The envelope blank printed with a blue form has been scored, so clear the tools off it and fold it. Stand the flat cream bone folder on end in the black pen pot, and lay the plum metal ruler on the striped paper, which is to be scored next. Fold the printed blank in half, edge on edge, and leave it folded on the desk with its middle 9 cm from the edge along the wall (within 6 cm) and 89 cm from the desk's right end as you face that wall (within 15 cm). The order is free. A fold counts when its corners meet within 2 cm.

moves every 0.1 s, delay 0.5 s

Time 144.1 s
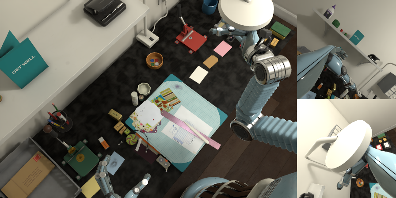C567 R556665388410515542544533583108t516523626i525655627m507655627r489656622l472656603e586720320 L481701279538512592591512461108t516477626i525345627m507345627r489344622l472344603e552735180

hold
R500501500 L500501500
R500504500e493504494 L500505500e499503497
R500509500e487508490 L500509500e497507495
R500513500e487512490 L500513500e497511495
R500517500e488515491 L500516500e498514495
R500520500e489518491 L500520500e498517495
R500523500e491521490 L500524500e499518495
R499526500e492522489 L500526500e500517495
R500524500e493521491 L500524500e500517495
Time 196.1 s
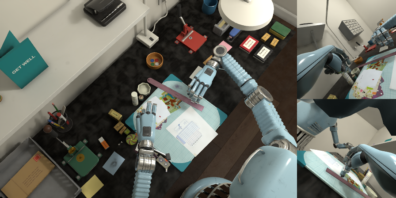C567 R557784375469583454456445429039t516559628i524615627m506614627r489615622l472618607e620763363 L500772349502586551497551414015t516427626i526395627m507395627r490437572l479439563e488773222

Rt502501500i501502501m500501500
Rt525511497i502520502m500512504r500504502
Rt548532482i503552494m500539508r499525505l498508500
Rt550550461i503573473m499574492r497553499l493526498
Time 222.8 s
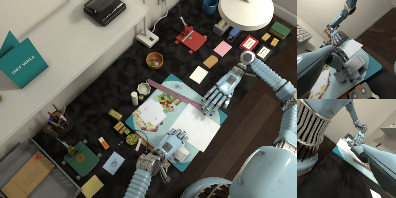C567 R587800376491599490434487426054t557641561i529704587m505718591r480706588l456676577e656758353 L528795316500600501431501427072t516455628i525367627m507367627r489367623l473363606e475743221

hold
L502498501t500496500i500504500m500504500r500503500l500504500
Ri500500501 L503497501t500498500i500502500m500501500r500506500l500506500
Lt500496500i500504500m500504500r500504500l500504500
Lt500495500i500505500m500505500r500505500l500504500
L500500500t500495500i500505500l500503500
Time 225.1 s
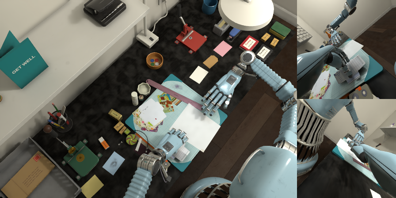C567 R587800376491599490434487426054t557641561i529704586m505718591r480706588l456676577e656758353 L528794316500600501431501427041t517440627i525382627m506382627r489382623l472379606e475743221

Ri500500499 Lt500496500i500503500m500502500l500502500
Lt500497499m500502500r500501500
Lm500502500
Lt500498499i500503500m500505500r500501500l500501500
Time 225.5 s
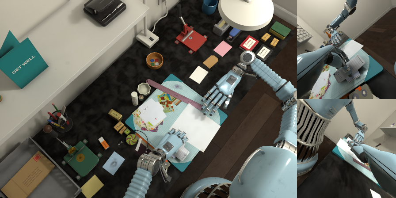C567 R587800376491599490434487426054t557641561i529704587m505718591r480706588l456676577e656758353 L528794316500600501431501427036t517437627i525385627m506383627r489387623l472384606e475743221

Lt500497500i500501500m501500500r500503500l500503500
Ri500500501 Lt500495500i500501500
Lt500493501i500503500m500500499r500503500
Lm499502500l500501500
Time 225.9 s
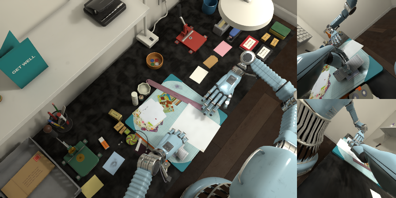C567 R587800376491599490434487426054t557641561i529704586m505718591r480706588l456676577e656758353 L528794316500600501431501427030t517433627i525387627m506385627r489388623l472386606e475743221

Lt500497500
Ri500500499 Lt500494497i500507499m500507500r500504500l500505500
Lt500495498i500506500m500506500r500506500l500507500
Ri500500499
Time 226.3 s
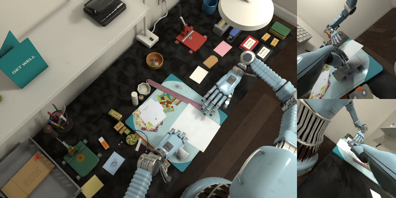C567 R587800376491599490434487426054t557641561i529704587m505718591r480706588l456676577e656758353 L528794316500600501431501427023t517427627i525389627m507386627r489391623l472389606e475743221

hold
Ri500500501 Li500501500m500501500r500503500l500502500
hold
Lt499501500
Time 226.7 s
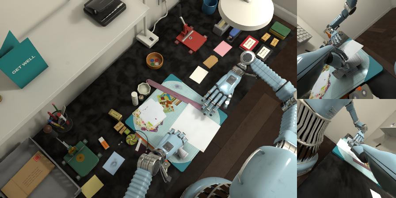C567 R587800376491599490434487426054t557641561i529704587m505718591r480706588l456676577e656758353 L528794316500600501431501427010t517421626i525396627m506393627r489395623l472393606e475743221

hold
R498500497i500500499 L500498500i500499500
R493500489499500501500 L500495500t500502501r500498500l500499500
R487500481499500502500i500500499 L500493500t500503501i500501500r500501500l500501500
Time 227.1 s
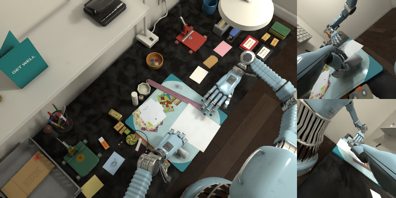C567 R587800376491599490434487426054t557641561i529704587m505718591r480706588l456676577e656758353 L528794316500600501431501427007t517420625i525397627m506394627r489400623l472397606e475743221

R481501473498501502500 L500492500t500501500i500502500
R478501469497501502500i500500501 L500492500503500498500t500497499i500503500m500501500
R478500468498501503500e504509492 L501494500508500493500t500496499i500503500m500502500
R480500471498501503500e503507493 L502497501511500489500
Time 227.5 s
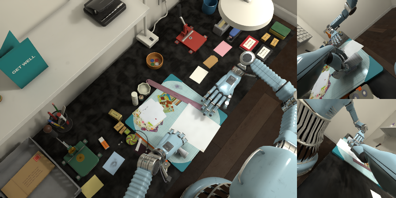C567 R586800374491599490434486426054t557641561i529704587m505718591r480706588l456676577e656758353 L528793316501600501431501427009t516421626i525397627m506395627r489400623l472397606e474743221

R485500478498501502500 L502498502513500488500r500501500l501501500
R491500487 L502499502513499488500
R496500494i500500499 L502500502513499488500m500501500r500502500l500502500
R499500498499500501500 L502500502513500488500t500501500l500502500
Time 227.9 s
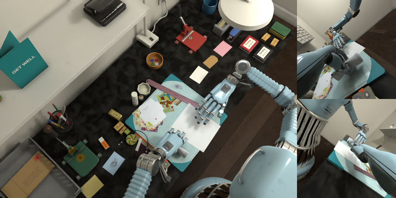C567 R576801361488598487433483427054t557641561i529704587m505718591r480706588l456676577e658762349 L529790317505600506431508428006t516420625i525400627m506395627r489401623l472398606e475744219

L502500502513500488500
L502500502513500488500t500502501e522535493
Ri500500501 L501501501511500490500
L500504500507500493500i500499500
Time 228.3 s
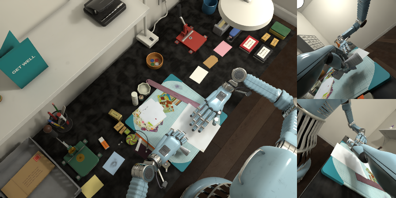C567 R571801354487598486433481428054t557641561i529704587m505718591r480706588l456676577e658764348 L530789318523594525436534431003t516419625i525401627m506397627r489402623l473399606e480757211

L500510499t500498499i500501500r500501500l500501500
L498514497t500497499i500502500m500501500
Ri500500499 L496512494500500500500i500501500
L494508493t500499500
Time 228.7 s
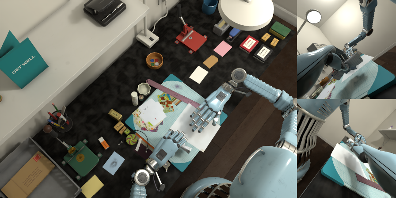C567 R571801354486598485433480428054t557641561i529704586m505718591r480706588l456676577e658765347 L532788320539582542444557440005t516421626i525401627m506397627r489403623l472401606e489772207

L494507493t500501500
L494506494
L497503496
Ri500500501
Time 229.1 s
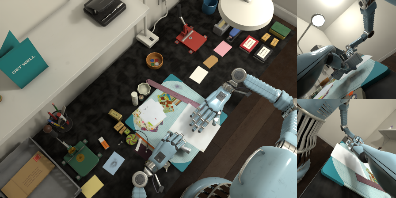C567 R571801354486598485433480428054t557641561i529704587m505718591r480706588l456676577e658765347 L531793319541580544446560442002t516419625i525402627m506398627r489404623l472401606e494777206

Lt500498500i500501500
Lt501496499i499503499m500501500
R497502498 L500500499t501495499
R490507492i500500499 L498502498t500498499m500501500r500501500l500501500
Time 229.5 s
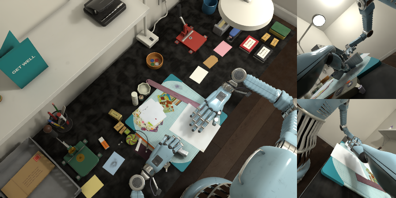C567 R571801354486598485433480428054t557641561i529704586m505718591r480706588l456676577e658765347 L528795316541580544446560442003t516419625i525402627m506398627r489404623l472401606e495777204

R482512485 L498503498i500501500
R476516480 L499502499t500501500
R475516479 Li501500500
R480512482i500500501 Lt500501501
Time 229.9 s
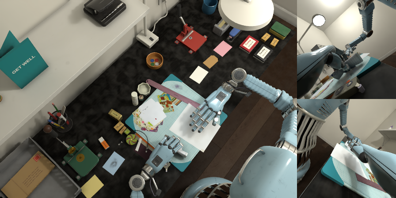C567 R571801354486598485433480428054t557641561i529704587m505718591r480706588l456676577e658765347 L528795316541580544446560442000t516417625i524403627m506399627r489404623l472401606e495777204

R486508486 L500500499m500499500
R490506489
R492506491 Lt500498499i499503500m500503500r500504500l500504500
R495507493i500500499
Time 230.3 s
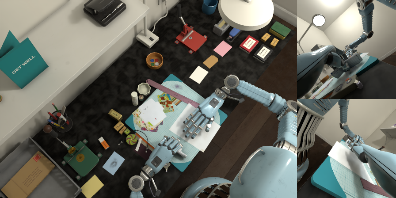C567 R561808346487598485433480428054t557641561i529704586m505718591r480706588l456676577e653771347 L528796316541580544446560442000t516418625i525403627m506399627r489405623l472402606e495778204

R497508496
R499508498
R500507499 Li500501500
Rr500501499
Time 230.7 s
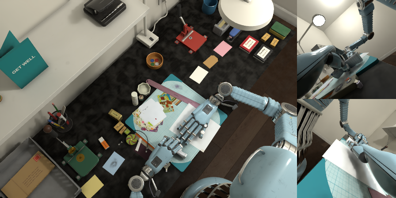C567 R556811341486598485433480428054t557641561i529704587m505718591r480706588l456676577e650774346 L528796316541580544446560442000t516418625i525403627m506399627r489406623l472403606e495778203

R500503500i500500501m500498503r500500499
Rm500498504r500501498
Ri500499502m500497505
Rm500497506r500499502 L500499500498500502500
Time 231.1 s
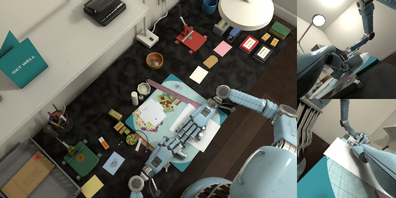C567 R555814340485598485433479429055t557641561i529704586m505719589r480707587l456676577e649776344 L528796316541580544446560442000t516418625i525404627m506402627r489408623l472406606e495778203

Ri500499502 L500498500493500507500
R501502500i500499502m500496506 L499498499489500511500t500499500r499499500l500499500
Rm500496506r500499500 L498499497487500512500t500503501i500497500m500497500r499495500l500495500
Rm500496507 L497499496487500512500t500507501i500492500m500493500r500489500l500489501e474460506
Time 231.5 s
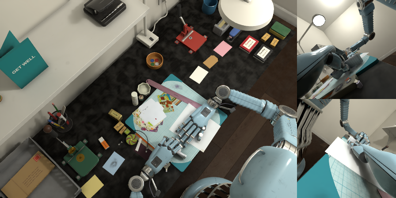C567 R555815340485598484433478429055t557641561i529705586m505720588r480708585l456676577e649776344 L528796316541580544446560442000t516418625i525404627m506402627r489408623l472406606e495778203

Rr500499501 L497499496487500512500t500510503i500489500m500491501r500489500l499484500
Ri500499502m500496508r500499502 L497500496486500512500t501504500m500494500r500489499l501489500
Rr500500501 L497501496486500512500t501511501i500493500m500494500r500491499l501491499
Rr500499502 L497501496487500512500t501512499i500497500m500497500
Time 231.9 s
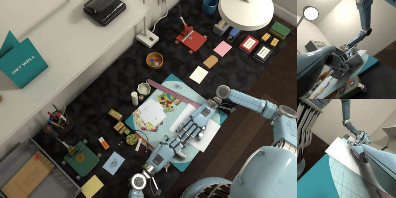C567 R555814340485597484434478429055t557641561i529705587m505719589r480707587l456676577e649776344 L527796315529590531438543434000t516418626i525403628m506401627r488407623l472404606e487766204

Ri500499501m500496506r500500501 L497499496487500513500t501509499m500498500r500497500
Rm500497505 L496499496488500512500t500510498
Rm500496506 L496498497490500509500t499502501
Rm500495508 L497499498493500507500t499499501
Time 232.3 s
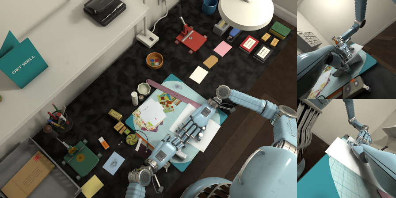C567 R555814340484597484434477429055t557641561i529704587m505719590r480706587l456676577e649777344 L525797312511599511433516428017t517425627i525391628m506392627r488392622l473389607e478750210

Rr500500499 L498501498t500495499
Ri501499501 L499502498499501501500
Rm499494509r500499500 L499503498
Rr500500501 L500504499t500499499i500502500
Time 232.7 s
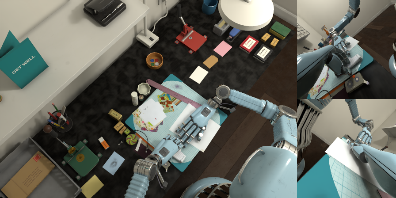C567 R555814340484597484434477429054t557641561i529704587m505719590r480706588l456676577e649777344 L522796310494600493432491427031t517437628i525389628m506389627r488389622l473386606e474740217

Ri500499502
Ri500499503m500494509
hold
Ri500499501
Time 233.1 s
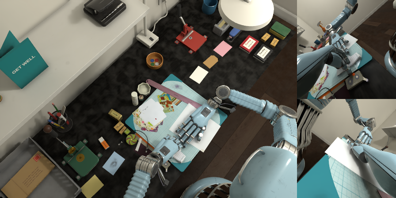C567 R555814340484597484434477429054t557641561i529704587m505718590r480706587l456676577e649777344 L522797309490599491432486428027t517432627i525389627m506389627r488389622l473386606e474739219

R501502501m500494510 L500502499
R500498500 L500497499498500502500i500502501
R499495499 L500493499496500503500m501501500
R498495497 L499491499495500504500
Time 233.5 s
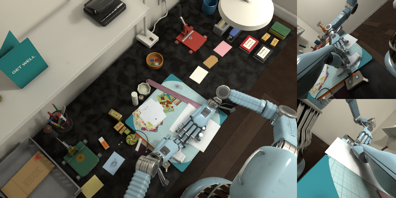C567 R555814340484597484434477429054t557641561i529704588m504718591r480706588l456676577e649777344 L522797309490599491432487428026t517432626i525389627m506390627r488389622l473386606e474739219

R497496496m500497505 L498491498496500504500
R496498495m500498503 L497493496497500503500i500499500m499500500
R496499495m500500501 L497496495
Rm500501499
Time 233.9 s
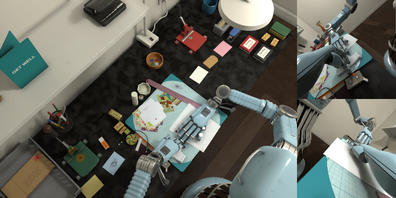C567 R554813339485598484434478429052t557641561i529703588m504716595r480706588l456676577e649776345 L522795309488599488433483428025t517432626i525390628m507390627r488389622l473386606e474738220

Rm500501498
Rm500502497
R500500500m500503495
hold
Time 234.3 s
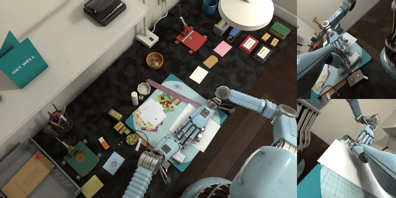C567 R553812338486598485433479429051t557641561i529703588m504714598r480706588l456676577e649776345 L520792307484597483434476429025t517432626i525390628m506390627r488389622l473386606e473734221

hold
hold
hold
L504497496
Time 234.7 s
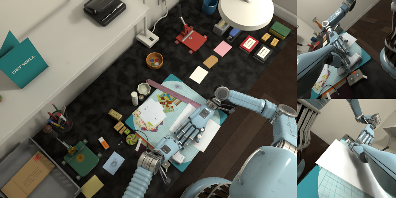C567 R553812337486598485433479428053t557641561i529703588m504717594r480706588l456676577e648776345 L520792307484597483434477429025t517432626i525390628m506390627r488389622l473386606e473734221

L507495491e500492496
L510496487
R500499499 L513498485501500499500
R499498498 L508501488502500498500
R498498498 L502504492
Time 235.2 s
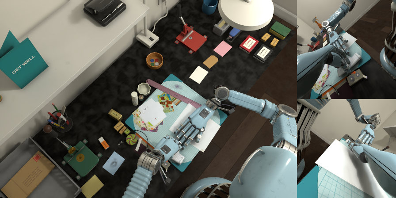C567 R552812338486598485433480428053t557641561i529703588m504718592r480706588l456676577e648776345 L521792306484597483434477429025t517432626i525390628m506390627r488389622l473386606e473734221

R497498497 L499507494
R497498496 L497509495500500499500
R497498496 L496507495
R497499496 L496505495
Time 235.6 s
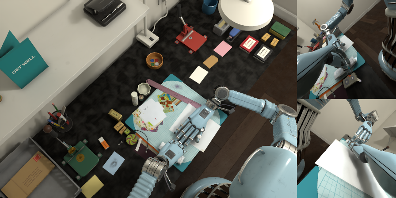C567 R552811337486598485433480428053t557641561i529703588m504718592r480706588l456676577e648776345 L525791301485598485434478428025t517432626i525390628m506390627r488389622l473386606e473732216

R497500496 L497505496
R497500497 L497505497
R498500498 L498505498
L499505499
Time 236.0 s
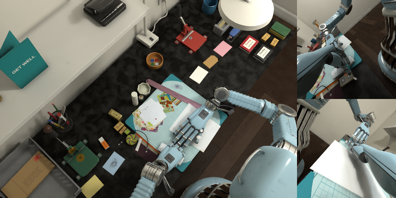C567 R551811336486598485433480428053t557641561i529703588m504718592r480706588l456676577e648776346 L524794298486598485433480428025t517432626i525390628m506390627r488389622l473386606e474733213

Lm501499500
L499503499i500499500
hold
hold
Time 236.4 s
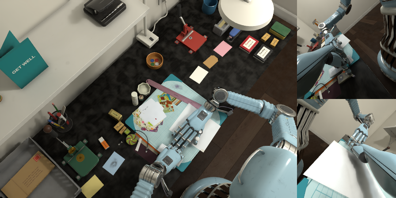C567 R550811335486598485433480428053t557641561i529703588m504718592r480706588l456676577e647777345 L523796297486598485433480428025t517432626i525390628m506390627r488389622l473386606e474734211

L500497499i500498501
L499491501
L494488506i500499500
L489490510i500501500
L485496513
L485502513
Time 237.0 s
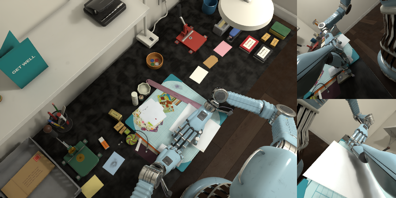C567 R550811334486598485433480428053t557641561i529703588m504718592r480706588l456676577e647777345 L523797297486598485433480428025t517432626i525390627m507390627r488389622l473386606e474734211

L490506509
L496509504
L498510500
L499509499
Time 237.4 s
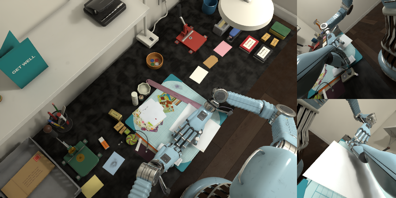C567 R550811334486598485433480428053t557641561i529703588m504718592r480706588l456676577e647777345 L519792300486598485433480428026t517432626i525389627m507389627r488389622l473386606e474733213

L500505499m499500500
hold
L499497499i500498501
L498491500
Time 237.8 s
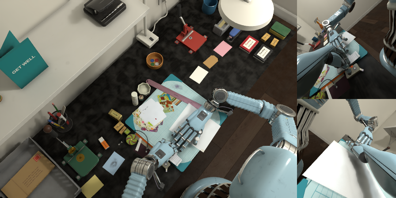C567 R550811334486598485433480428053t557641561i529703588m504718592r480706588l456676577e647777345 L515796304486598485433480428026t517432626i525390627m507389627r488389622l473386606e474735215

L494488506
L490490511
L487496513
L486501513i500501500
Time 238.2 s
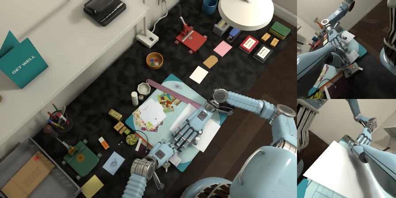C567 R550811334486598485433480428053t557641561i529703588m504718592r480706588l456676577e647777345 L515797304486598485433480428025t517432626i525391627m506390627r488389622l473386606e474735215

L490507508e500501507
L495510502
L498510499
L499508499
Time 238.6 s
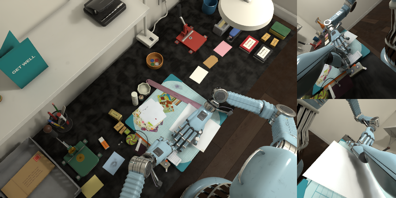C567 R550811334486598485433480428053t557641561i529703588m504718592r480706588l456676577e647777345 L512792307486598485433480428026t517432626i525389628m506390627r488389622l473386606e473734218

L500505499
L500502499i500499500
L499497499501500499500i500498500
L498490498503500497500i500498501m501499501
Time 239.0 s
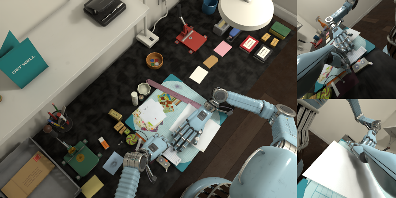C567 R550811334486598485433480428053t557641561i529703588m504718592r480706588l456676577e647777345 L508796310486598485433479428026t517432626i525390628m506390627r488389622l473386606e473736220

R500499499 L498481494507500494500
L497478488510501491500
L493480481512500489500m500501500
L491484475513500488500
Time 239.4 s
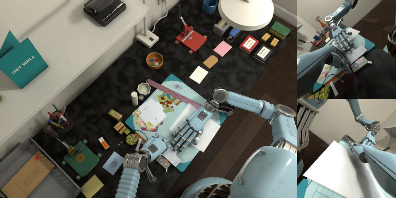C567 R550811334486598485433480428053t557641561i529703588m504718592r480706588l456676577e647777345 L508797310487598485433480428025t517432626i525391627m506390627r488389622l473386606e474736219

L489489472513500488500
L489493473512500488500
L493496484507500493500
L497499495
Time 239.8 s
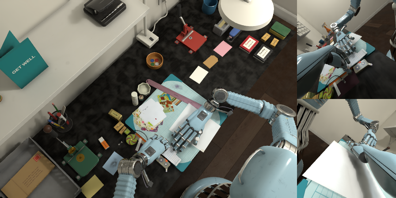C567 R550810334486598485433479428053t557641561i529703588m504718592r480706588l456676577e647777345 L507788307497600498431497427026t517432626i525389628m507389628r488389622l473386606e475736207

hold
hold
R503491504502500498500
R508483511503501497500e506483511
